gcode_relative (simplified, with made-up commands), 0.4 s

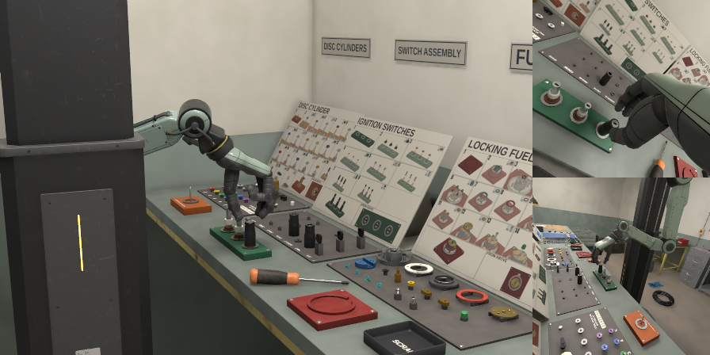R 17 -392 921, -3 -3 -100, 10 -99 3, 34, tips 20 29 149, 31 83 150, 8 83 149, -13 48 80. Base. Camera -1456 63 1347, 92 -31 -22, -32 -95 -1

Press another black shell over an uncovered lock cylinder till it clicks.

G91 G1 X-5.7 Y-52.0 Z33.1 A0.5 B-0.8 C0.0 S33.9
